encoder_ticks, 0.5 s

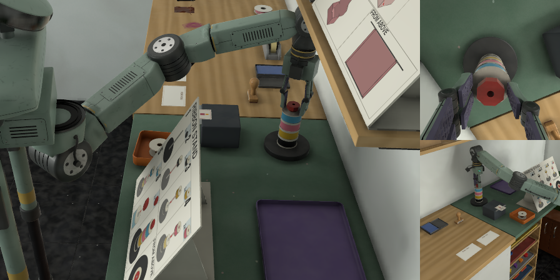R joints -39 113 85 51 75 108 -69, 843 121 152, 0 0 -100, -80 60 0, 45. Torso joints 619. Base. Camera 339 -1027 910, 19 79 -59, 98 -19 5
1609,3329,3013,2626,2902,3276,1268,45,619,0,0,2048

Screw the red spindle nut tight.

1607,3344,3042,2627,2874,3262,799,5,619,0,0,2048
